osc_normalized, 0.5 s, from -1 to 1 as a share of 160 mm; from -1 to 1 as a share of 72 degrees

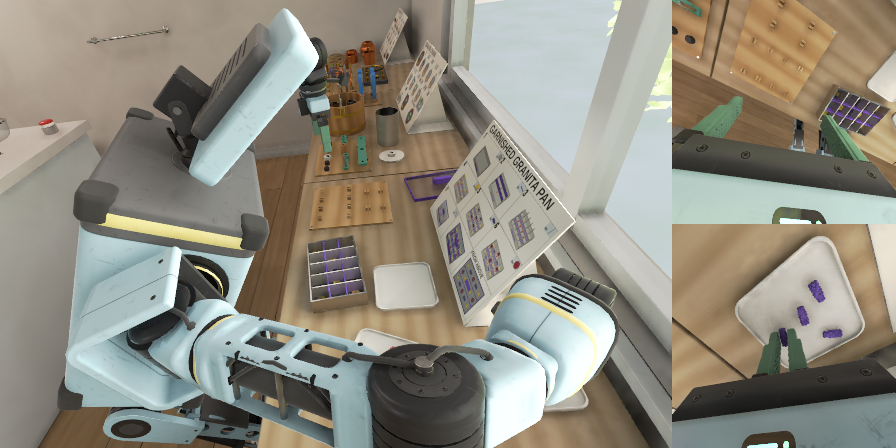R 598 -357 33, 0 1 -100, 61 79 1, 11. L 392 301 257, 1 0 -100, 0 -100 0, 110. Base. Camera 254 -605 659, 12 79 -60, 96 -24 -13

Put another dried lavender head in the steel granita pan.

[-0.307, 0.268, 0.271, -0.007, -0.004, 0.203, 0.83, 0.000, 0.000, 0.000, 0.000, 0.000, 0.000, -1.00, 0.000, 0.000, 0.000]
